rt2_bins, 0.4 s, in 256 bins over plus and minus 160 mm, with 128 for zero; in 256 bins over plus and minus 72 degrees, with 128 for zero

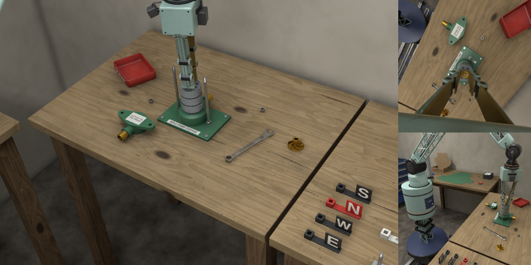R 860 9 152, 0 0 -100, 91 41 1, 26. Camera -50 -753 997, 58 48 -66, 58 -81 -8

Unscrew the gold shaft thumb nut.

0 128 128 128 128 128 191 234
